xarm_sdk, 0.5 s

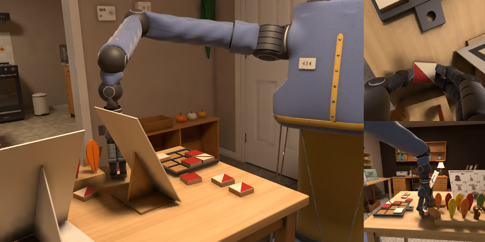R 745 -474 25, 1 1 -100, 64 77 1, 46, tips 0 -34 176, 15 34 178, -15 34 178. Camera 1443 356 435, -76 -60 -23, -61 79 -4
arm.set_servo_cartesian([745.0, -474.4, 24.7, 179.3, -0.1, 140.0])
arm.set_gripper_position(256)
arm.move_thumb(0.0, -34.3, 176.0)
arm.move_index(15.2, 34.0, 177.9)
arm.move_middle(-15.2, 34.0, 177.6)

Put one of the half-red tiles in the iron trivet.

arm.set_servo_cartesian([720.5, -467.0, 68.2, 179.3, -0.1, 151.4])
arm.set_gripper_position(172)
arm.move_thumb(0.0, -11.8, 169.0)
arm.move_index(15.2, 14.5, 172.8)
arm.move_middle(-15.2, 14.1, 172.5)
